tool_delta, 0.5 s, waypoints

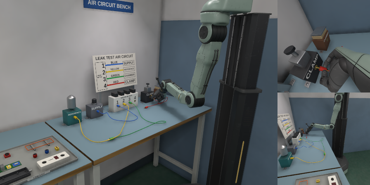R 135 553 1736, -69 66 30, 61 31 73, 0, tips 19 43 128, 25 68 130, 8 54 76, -13 52 68. Base. Camera 1413, 1 28 96, 100 -3 0

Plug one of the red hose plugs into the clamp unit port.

R505500505t508529482i507472479m500500500r500500500 B500500500
